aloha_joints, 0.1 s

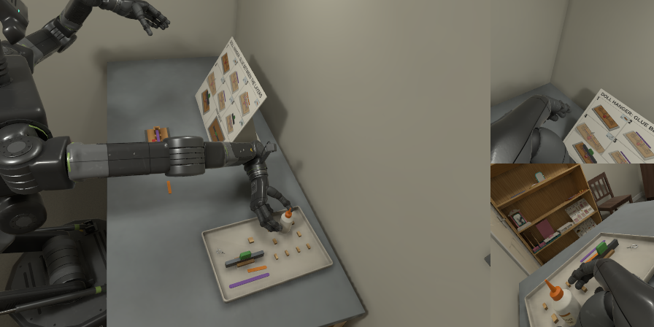R joints 101 24 -136 51 69 -103 -153, 601 -490 52, 37 -82 -44, -91 -42 0, 64, tips 15 7 124, 23 87 126, 6 86 126, -10 40 66, -21 39 60. L joints 80 55 -31 121 59 -90 106, 542 228 330, 46 -64 -61, -78 -63 7, 96, tips 15 12 123, 21 -106 124, 4 -106 125, -13 -107 122, -28 -104 102. Torso joints 179. Base. Camera 151 -847 818, 44 55 -71, 84 -54 9
[1.395, 0.964, -0.541, 2.104, 1.030, -1.562, 1.856, 1.00, 0.015, 0.012, 0.123, 0.021, -0.106, 0.124, 0.004, -0.106, 0.125, -0.013, -0.107, 0.122, -0.028, -0.104, 0.102, 1.756, 0.412, -2.365, 0.886, 1.196, -1.805, -2.674, 0.67, 0.015, 0.007, 0.124, 0.023, 0.087, 0.126, 0.006, 0.086, 0.126, -0.010, 0.040, 0.066, -0.021, 0.039, 0.060, 0.179, 0.000, 0.000, 0.000]

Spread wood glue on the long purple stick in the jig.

[1.394, 0.965, -0.541, 2.104, 1.030, -1.562, 1.856, 1.00, 0.015, 0.012, 0.123, 0.021, -0.106, 0.124, 0.004, -0.106, 0.125, -0.013, -0.107, 0.122, -0.028, -0.104, 0.102, 1.745, 0.412, -2.367, 0.853, 1.189, -1.785, -2.697, 0.67, 0.015, 0.007, 0.124, 0.023, 0.087, 0.126, 0.006, 0.086, 0.125, -0.010, 0.040, 0.065, -0.020, 0.039, 0.060, 0.179, 0.000, 0.000, 0.000]
